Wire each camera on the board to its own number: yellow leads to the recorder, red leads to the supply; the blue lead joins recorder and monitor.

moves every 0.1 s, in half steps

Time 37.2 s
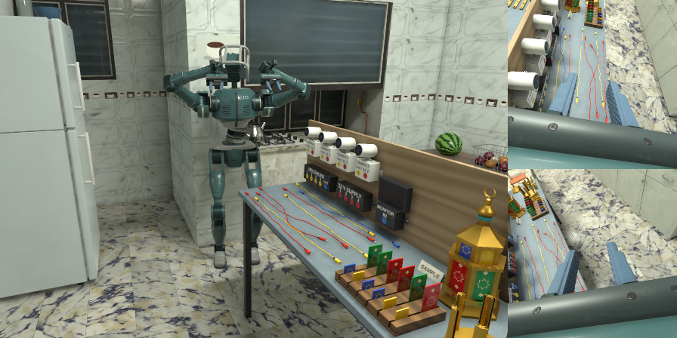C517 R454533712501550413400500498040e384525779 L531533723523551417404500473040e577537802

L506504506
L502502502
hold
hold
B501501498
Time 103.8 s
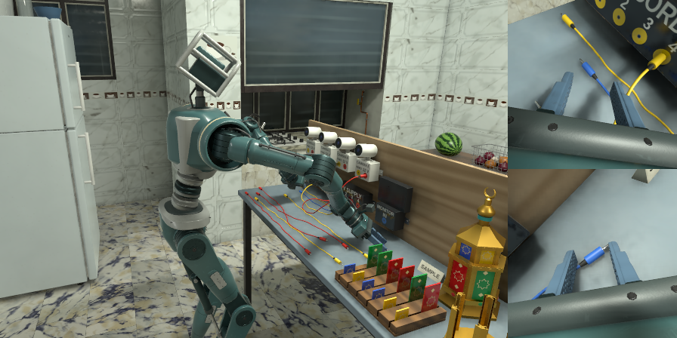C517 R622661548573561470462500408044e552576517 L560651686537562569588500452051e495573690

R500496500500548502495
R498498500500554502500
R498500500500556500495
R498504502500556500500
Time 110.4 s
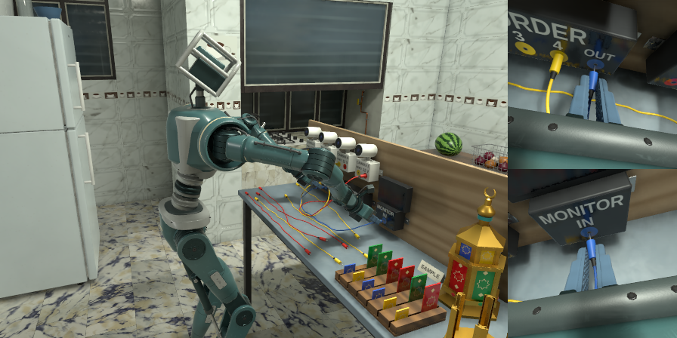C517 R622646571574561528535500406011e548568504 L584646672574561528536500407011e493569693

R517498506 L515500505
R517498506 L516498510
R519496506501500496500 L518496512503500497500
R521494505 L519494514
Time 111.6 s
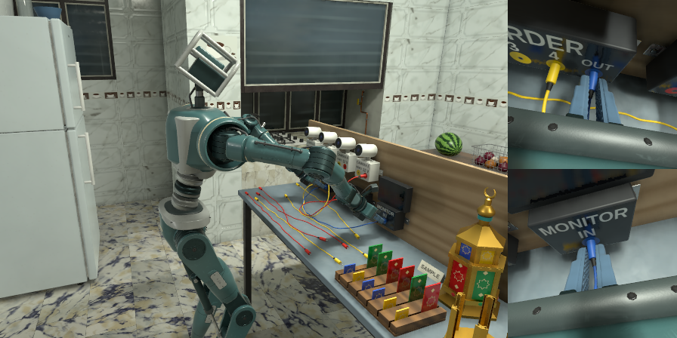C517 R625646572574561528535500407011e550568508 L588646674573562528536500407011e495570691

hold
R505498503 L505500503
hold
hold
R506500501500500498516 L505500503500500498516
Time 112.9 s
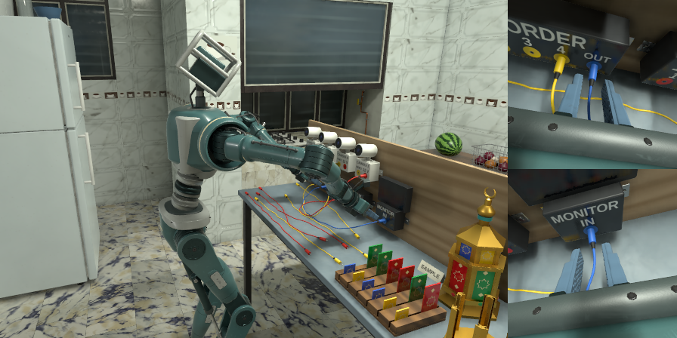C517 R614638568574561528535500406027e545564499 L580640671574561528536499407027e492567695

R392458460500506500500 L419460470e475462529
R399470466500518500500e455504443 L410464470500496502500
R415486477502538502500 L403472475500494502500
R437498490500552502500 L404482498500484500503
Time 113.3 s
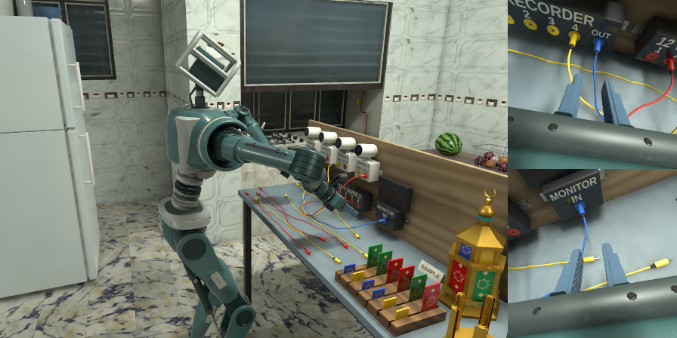C517 R594633562578561513516500401027e537564488 L560633665573561530538499408028e486560701

R456504503500556500500 L411494534500470500500
R468508514500558500500 L420508564500462500500
R474510523500558500500 L436516586500460502500e465508527
R479510530500558502503 L454524598500460502505e466508523
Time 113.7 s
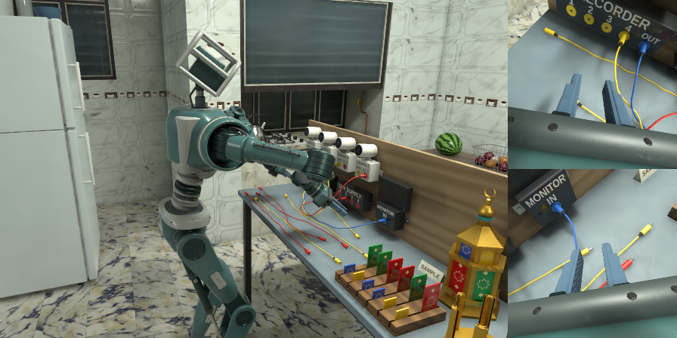C517 R587634565577561480475500403027e548569504 L545634679562562548562499421034e479561707

R484510533500556502500 L469526604500460500500e469514520
R486510534500556500500 L488532602500460500500e481516512
R491510533500556500500 L516536596500460500500
R499510531502556502500e514508595 L540540587500458500505
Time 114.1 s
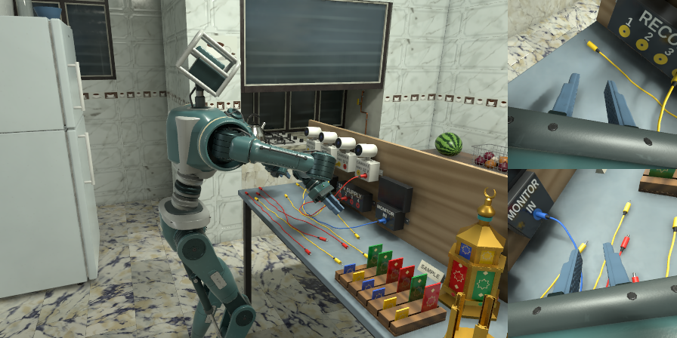C517 R585636572561561450437500422030e554576526 L545641701545561565582499443039e475565710

R511512527502556502500e512486597 L555542576500460502500
R529524527500550500500e506480595 L560538562500464500500
R551548530500538500500e496502595 L561534550500470500500
R558554527502524500500e489522579 L552526536500478500500
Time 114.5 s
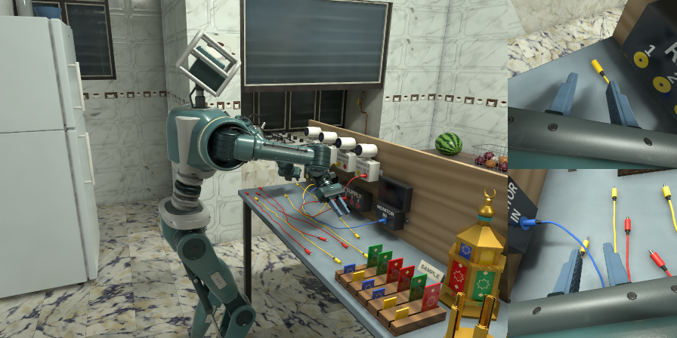C517 R592643578542561433415500447030e556575547 L557649714527562574594500466040e485573701

R545544518e487528548 L536518522500486500500
R527526508 L521508509500492500503
R510510500500498498500 L508502502
R502502498
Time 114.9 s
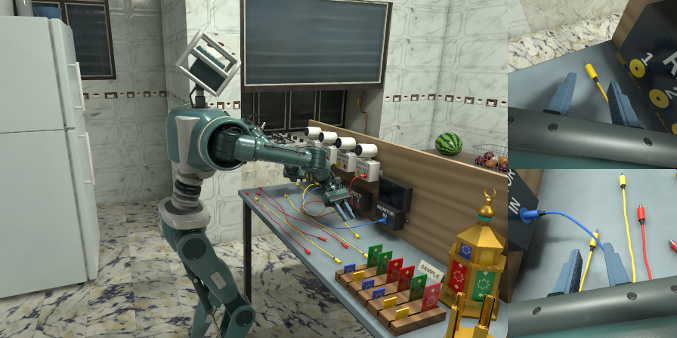C517 R597648580540562432414501449030e554579554 L560651716522562575596500472043e489576696

hold
hold
hold
hold
R507504504500504502500 L503502505
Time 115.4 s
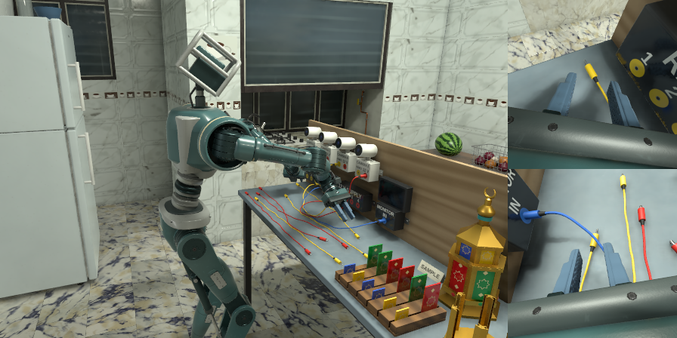C517 R597648580540561432414501449030e554579554 L560651716523562575596500471043e489576696

R513508507500510502496 L506506511
R519520508500518502500 L507512522500502500500
R521532505500524500500 L509516533
R516540491500522500500 L512522537500502500500
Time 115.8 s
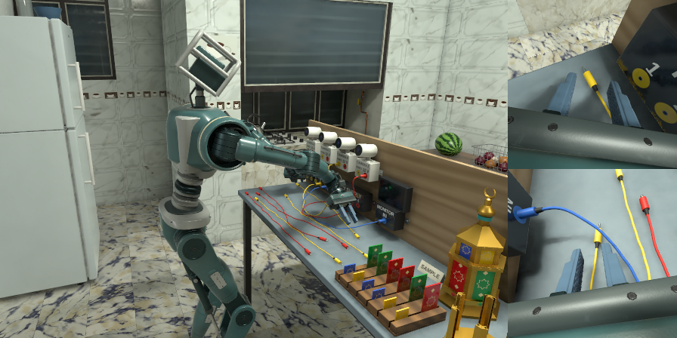C517 R601653581530562427407500462026e550584563 L562654722523562575596500470043e489578696

R509542475500514500500 L513526534
R509532461500506500500 L509528524
R507518457 L505528513
R506514462 L503522507
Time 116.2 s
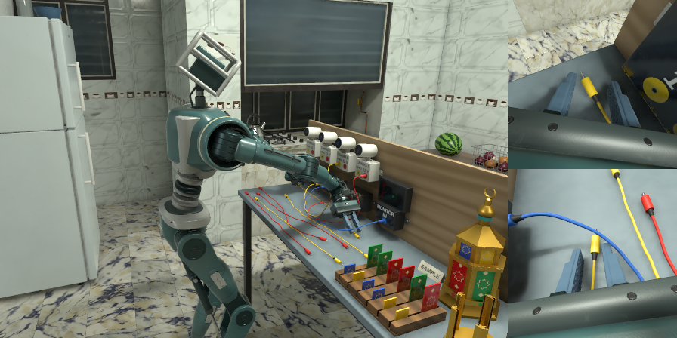C517 R603659573526561426406499466026e548588562 L564660727524562575595500470043e490583693

R504516474 L502516502
R503514486 L500510502
R501510494 L500506500
hold
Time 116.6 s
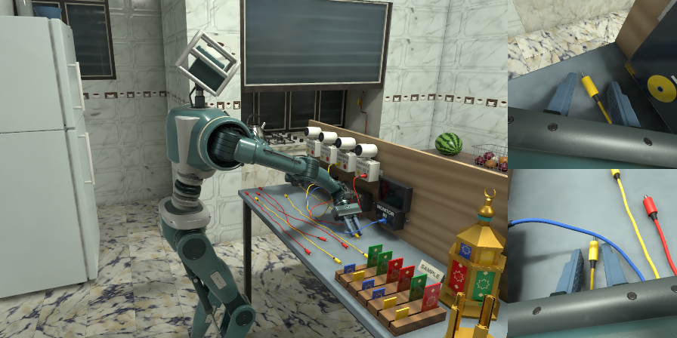C517 R603661570526561426406500466026e549589560 L564661727524561575595500470043e490584692

hold
R500508498500500500474
hold
hold
hold
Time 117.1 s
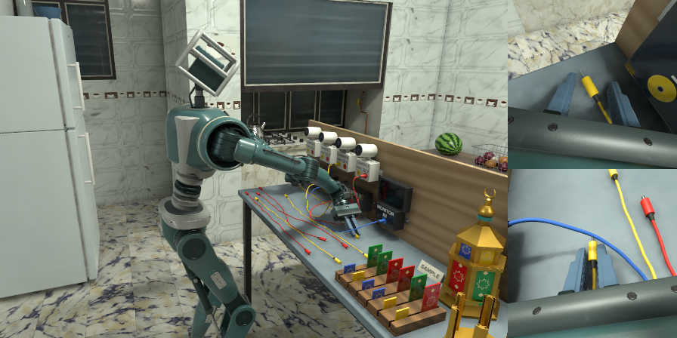C517 R602661570526561425406499466012e549589560 L564661727524561575595500470043e490584691

hold
hold
L500506500500500500460
R503508505 L500506500500500500460
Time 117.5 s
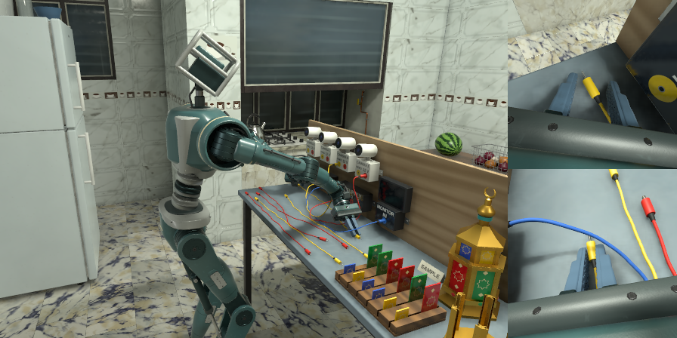C517 R603661570526561425406499467011e549589561 L564661727524561576595500470036e490584692

R502508511 L502506498498500500460
R501508515
R499508516
R499508514 L502506500
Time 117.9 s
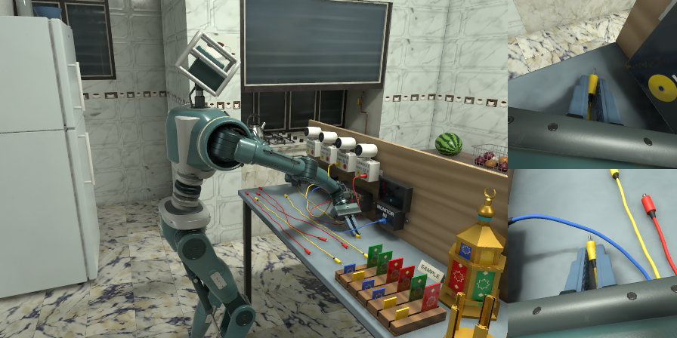C517 R603661571527560425406500466011e548590562 L564661727523561576595500470011e490584692

hold
hold
R493498523 L498502498498504500500
R487486542504496501500 L493496492498506500500
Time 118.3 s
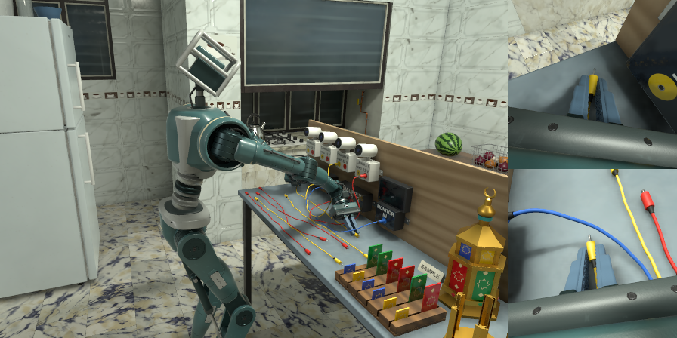C517 R602661574527561426406499466011e548590563 L564661727525562575595500468011e490584692

R478454563502488500500 L482486488500510500500
R471428569500478500500e520448502 L475476482500512500500
R467424550500470500500 L472470479500516500500
R464434523500464500500 L471472475500518500500
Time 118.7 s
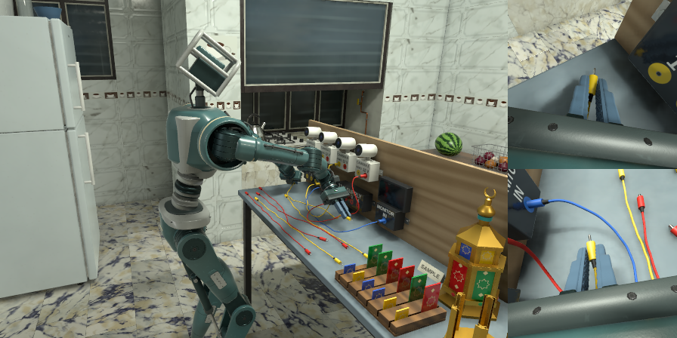C517 R596647586540562432414500449011e551580562 L558656722533562572591499459011e484578700

R463438508500458500500 L471472473502522500500
R457434501500452500500 L475474472502526500500e468464532
R453430498498446500500 L484478472500530500500
R458434503498444502500 L495484468500534502500
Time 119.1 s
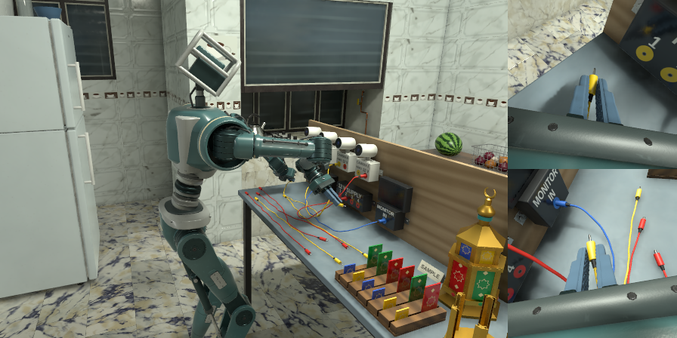C517 R586632587562562452439500421011e556568547 L554651716547561564581500441011e477571708

R466438513498442502500 L506488464500534502500e473494519
R475440521500442500500 L512488462500534500500e476504515
R481442529500442500500e497444456 L515490458500534500500e477504513
R490446537500442500500 L519488461500534500500e488494508
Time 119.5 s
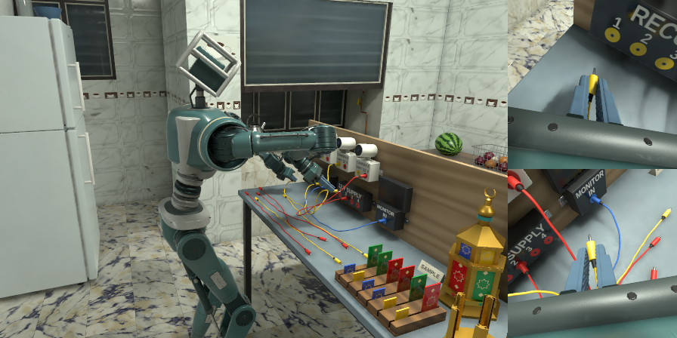C517 R581619592577562482478500402011e557556536 L557648707561562550563500422011e472570711

R496450544500442500500 L520490465500534500500
R508454549500442500500 L522492474500534500500
R525458553500444498500 L528492484500534500500
R554474555500452498500 L535494497500528498500
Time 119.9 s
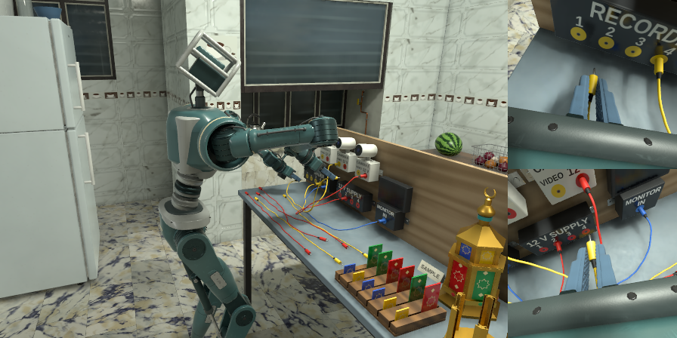C517 R585610603577562515519500402011e555548527 L562646703572561533542500409011e470568712

R576490554500462498500 L540496507500520500500
R580498544502476498500e500498500 L533500507500512500500
R570502534502486498500 L525498508
R549502521 L514500503
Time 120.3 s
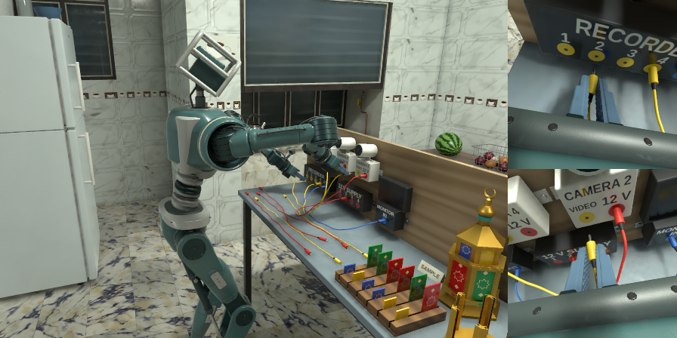C517 R600610612574561528535500406011e555548526 L569646704574561528535500406011e472567711

R526502510 L508500502
hold
hold
R500502500
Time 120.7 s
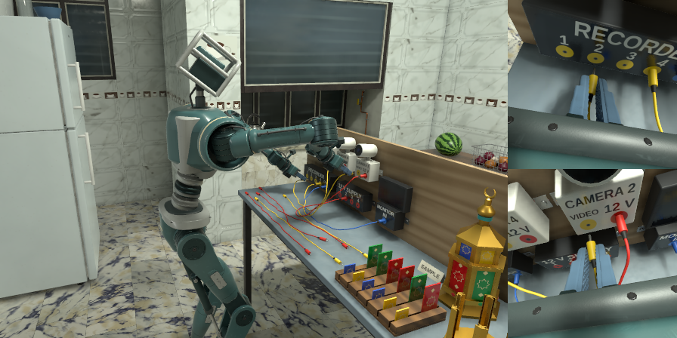C517 R602610612574561528535500406011e555548528 L569646704574561528535500406011e473567711

hold
R502500500 L502500502
R510502502 L507498504
R515502505 L513498505
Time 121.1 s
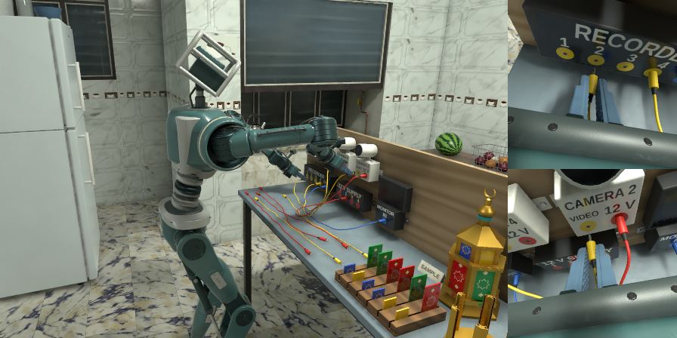C517 R604610613574561528535500406011e555549528 L570646705574561528535500406011e473567711

R517502506500498500500 L513500505500498502500
R515502505 L511500505
R515500505 L513498505
R515500507 L515498505
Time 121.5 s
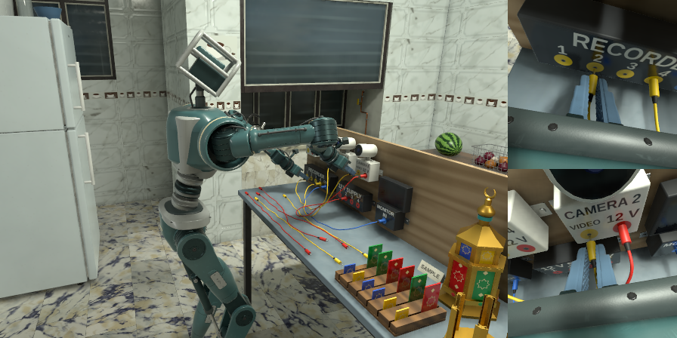C517 R607610614574561529536500407011e555549529 L573646706573562529536500407011e475567709

R515500507 L517498506
R517500506 L517498508
R521498505500500498500 L520496511501500496500
R521498505 L520494513
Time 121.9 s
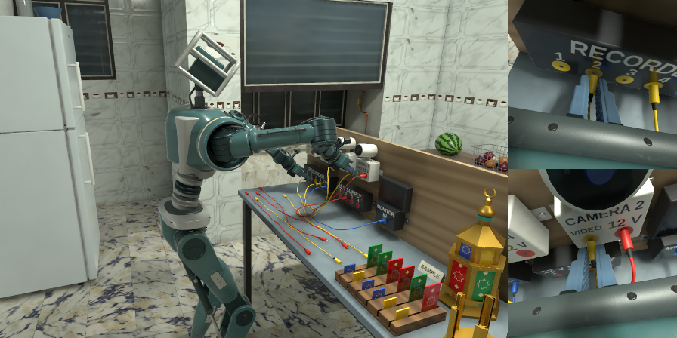C517 R609610615574561528536500407011e555549531 L575646707574562528536500407011e477567708

R527498506 L522494513503500497500
R529498506 L525494516
R529502508 L525496516
L521496515
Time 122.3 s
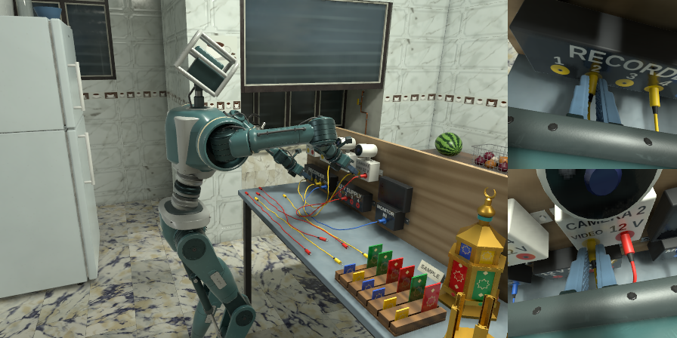C517 R610610615573562528536500407011e556549532 L576646707573562528535500406011e478567707

R523500505 L520494513
R522498503 L518492510
R516500501 L513494507
R508502502 L505498503500498498500
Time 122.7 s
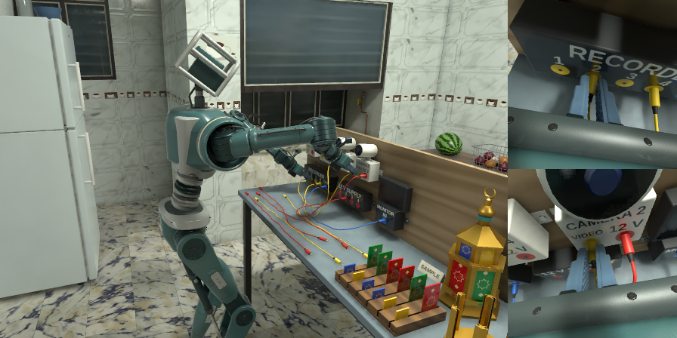C517 R610610615574562528536500407011e556549531 L576646707573562528536500407011e478567707

hold
R508502502
hold
hold
R508502502500500500516 L505498503500500498516
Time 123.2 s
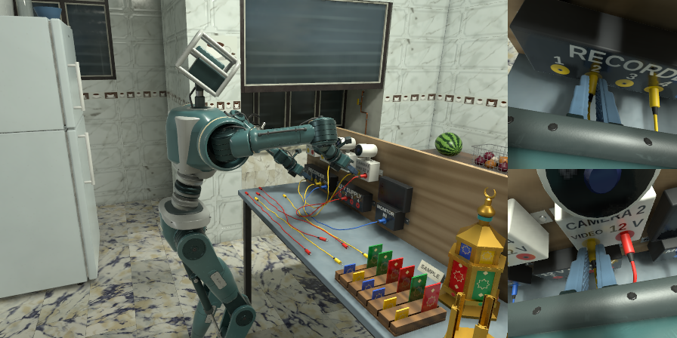C517 R610610615574561528536500407011e556549531 L576646707573562528536500407011e478567707

hold
hold
hold
R496496499 L496498499
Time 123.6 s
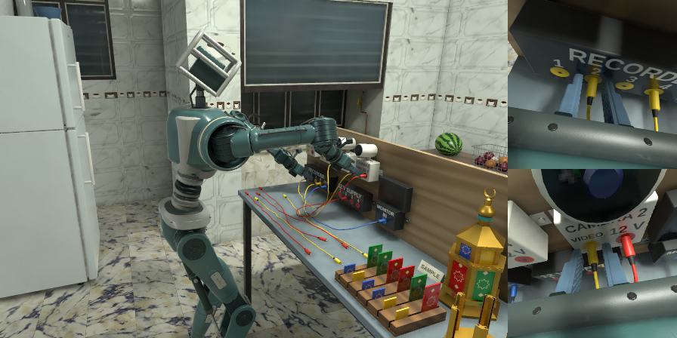C517 R611611616574561528536500407027e556550531 L577646708574561528536500407027e478567707

R485488495 L487490495
R470478485500504500500 L472480488500496500500
R444468465500514500500 L450470475500482500500
R424464446500524500500e489470473 L436470466500468500500e488480508
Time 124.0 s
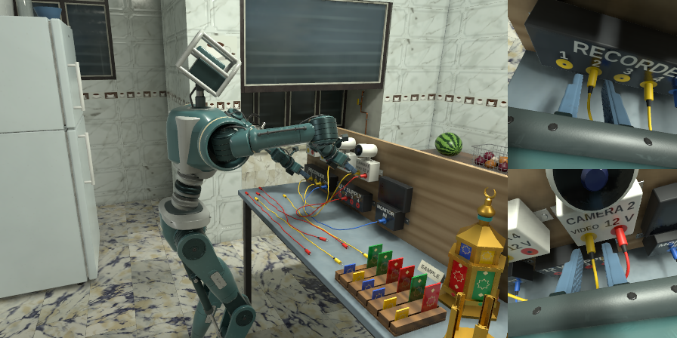C517 R604606612575561525532500405027e555547528 L571642705572562532541500409027e475565710

R417476429500538500500e491474484 L445484463500456500500
R426496418500550500500 L461504465500450500497
R450520411500556502500 L469516463500446500500
R473536408500558502497 L473518457500446500500
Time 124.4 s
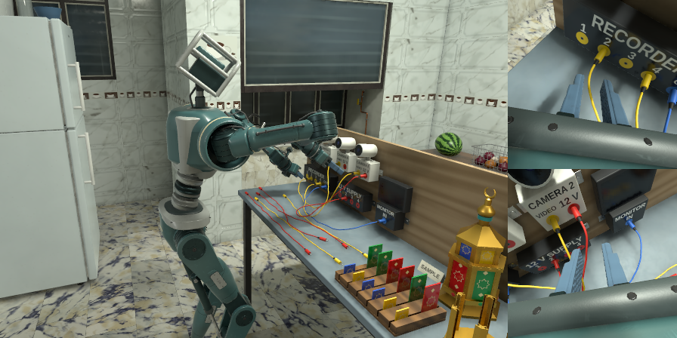C517 R589604595579561500499500400027e554544526 L561641697556561555570500429024e481566705

R494550405500558502500 L473518455500446500500
R507560403500556502500 L471518453500446500500
R519570402500556502500 L472518451500444500500
R525574403498556500500e504542493 L474518449500444500500e548536429
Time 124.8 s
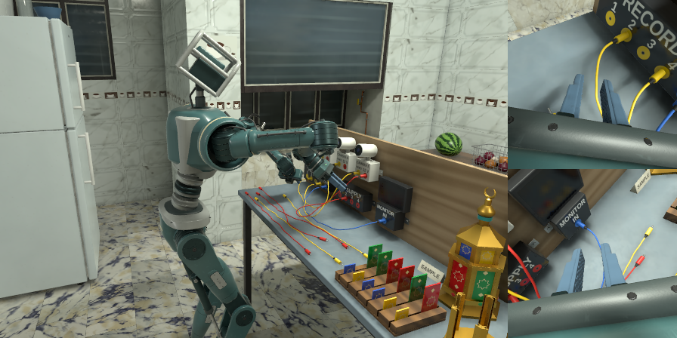C517 R590617575572562468459500409024e555552524 L555645687530562573593499462024e492575693

R526578407500556500500e503540497 L474518451500446502500
R525580413500556500500 L475516454500446500500
R521582423500554500500 L477516456500446500500
R515582430500552502497 L478516458500448500497
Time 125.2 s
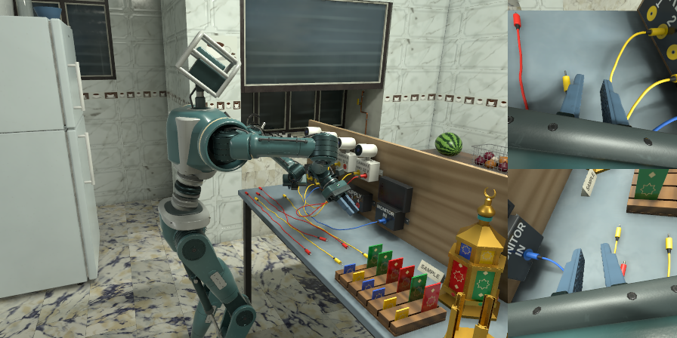C517 R595634556553561441426500433024e555562524 L550648677498562579600500502024e500583678

R509584439502552502500 L479516463500450500500
R506576452502546500500 L484512470500456500500
R503554470500534500500 L490508481500468500500
R500532484500520500500 L494506490500482500500
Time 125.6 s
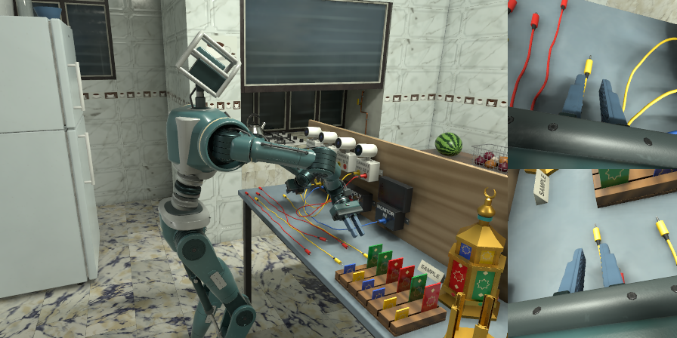C517 R597649545530561427408499462021e555574528 L546651670473561574594500534021e503589666

R499514494 L497502495500492500500
hold
R500500500500500498500
hold
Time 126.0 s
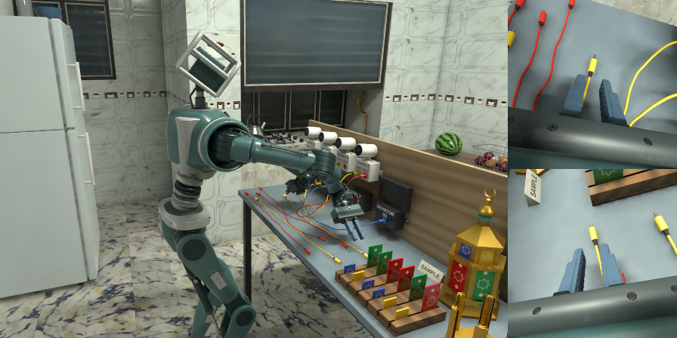C517 R597651544527561426406500465021e555575529 L546651669470561573593500538021e503589665

R500500500500500500500
R500500498 L499502504
R504502491500498500500 L498504510500502500500
R506506481500496500500 L494508519498504500500
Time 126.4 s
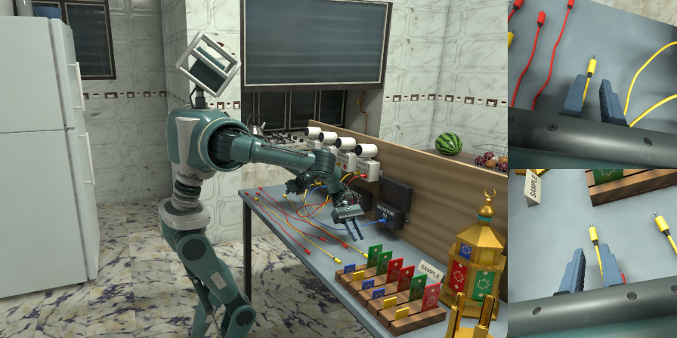C517 R597651543528561426406500465021e555575528 L546652670471561573593500537021e503589666

R510514463500494500500 L486514534498508498500
R514522454500492500500e494498472 L480522545500510498500e482498547
R514528456e494502480 L482530543500508500500
R514532466500496500500 L488534534500506500500
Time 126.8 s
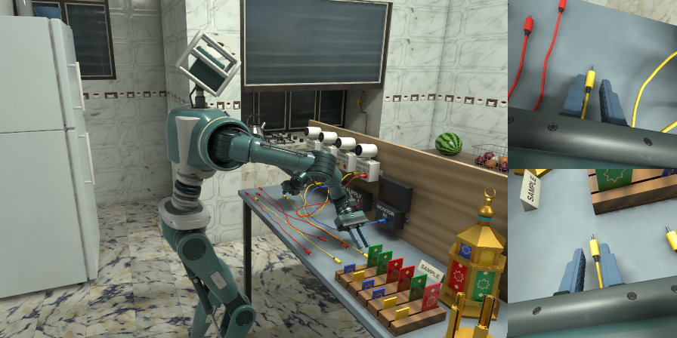C517 R599656535531561427408500461021e554575523 L542656678476562575595500531021e499589674

R509532479 L493532521
R504526491 L496526509
R500518498 L500516502
R500510500 L502508500
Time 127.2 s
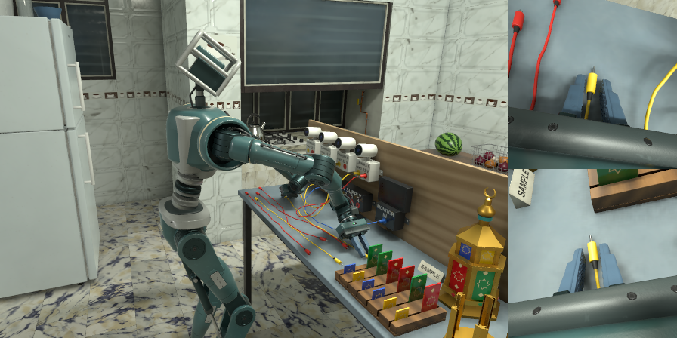C517 R600661532532561428408500460021e553578523 L541661681476562575595500530021e498592674

L502508500
R500506500502500502500
R500506500502500502479 L500508500498500500479
hold
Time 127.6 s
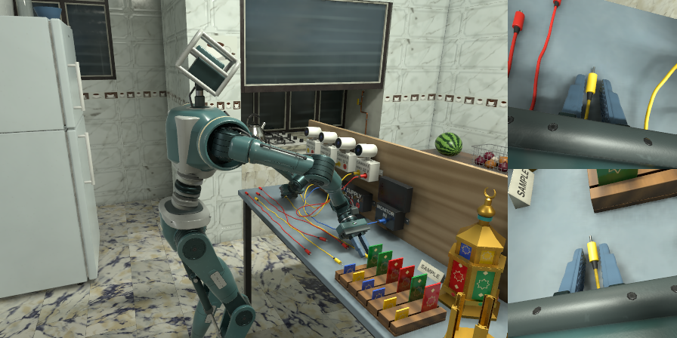C517 R600661532531561427408499460017e553578523 L541661681476561575595500530020e498592674

L502508500
hold
hold
hold
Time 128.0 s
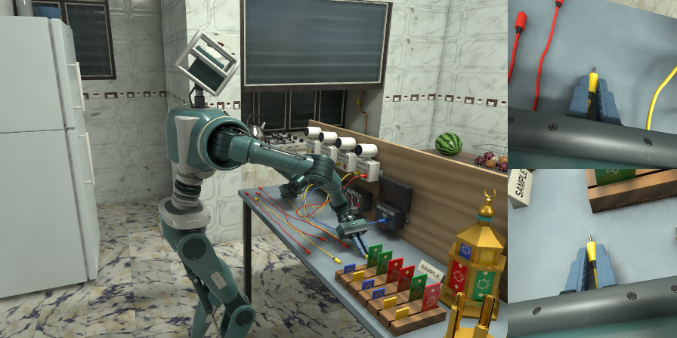C517 R600661532531561427408499460011e553578523 L541661681476561575595500531011e498592674

R503498505502492498500 L506504501498504498500
R500484510502482498500 L506500499498508498500
R489456520500468500500 L507492497498512498500
R476434536500456500500 L505484497500518498500
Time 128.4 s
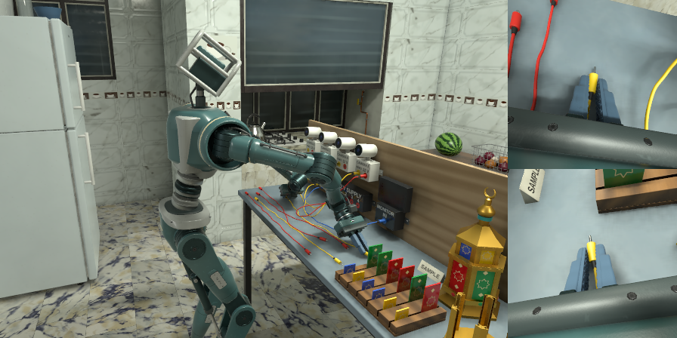C517 R599657534540562433414500448011e553574519 L542661681480562576597500526011e498591676

R460418551500454498500 L503474495500524500500
R445414564501456496500e496444472 L503470495500528500500
R436418576501462496500 L507470497500532500500
R434428586502470498500 L508474502500532498500
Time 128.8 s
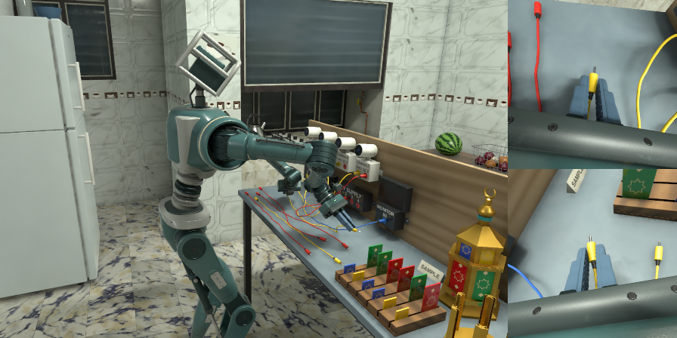C517 R589639547561562450436502424011e552563512 L543655680496562578600499505011e496586682

R438442597502474498500 L508478508500532498500
R442452608502474498500 L509484516500532498500
R444458615502472498500e519488580 L509490524501532496500e491486523
R448462616502474498500e515488589 L510492531499534496500e474472545
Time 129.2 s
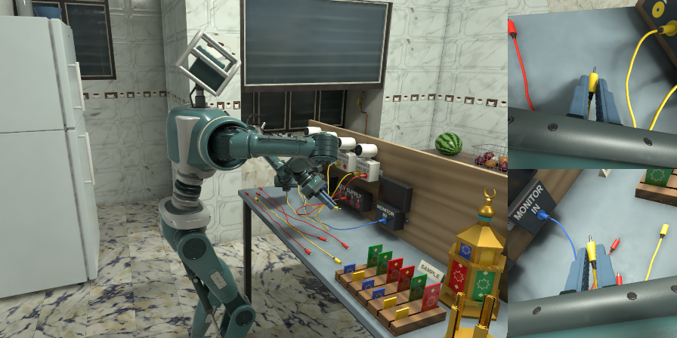C517 R576628570570562465452505412011e556560524 L545651683516561577598497481011e493581690

R450468618502474498500e510492594 L506492536499534496500e466470552
R449470620504474499500e504480603 L506492540499532496500e462472551
R451472620504474499500e494458613 L507492542499532496500e459470548
R453474621504476499500e483450613 L507494542497532495500
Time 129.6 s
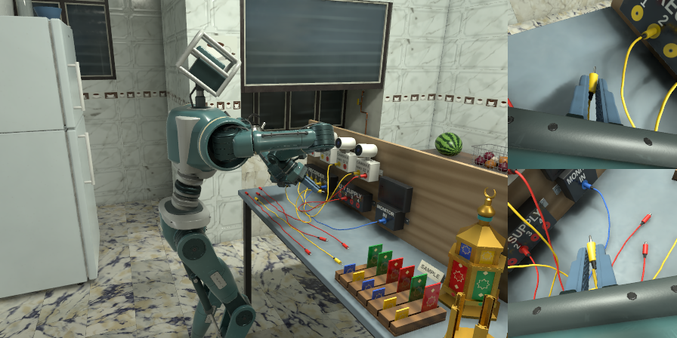C517 R565621596577561481470508405011e556555547 L546649691537561570590494458011e485575701

R457474622504476499500e478468600 L507494542497534495500
R459476624504474501500e474484589 L507494542499534496500
R462476627504472501500 L509494541498532498500
R468476626504472499500 L512494537497532497500e443486537
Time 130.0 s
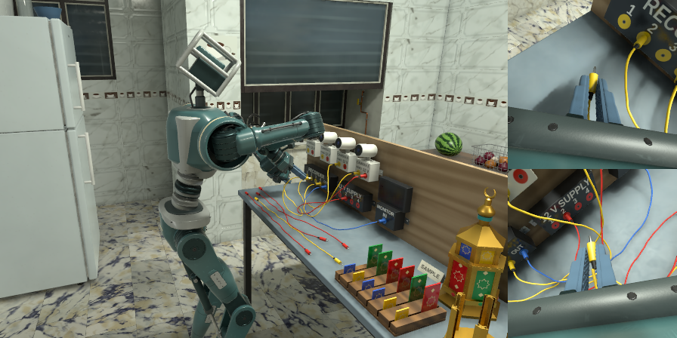C517 R556616623579562497489510401011e551550568 L548648700555561557577490437011e474569710

R478478628504472499500 L515494536497534497500e439496534
R486478628504470499500 L517494534497534495500e443498528
R503480626506470501500 L522494529497532495500
R521484621506470501500e483512531 L527496526497532497500
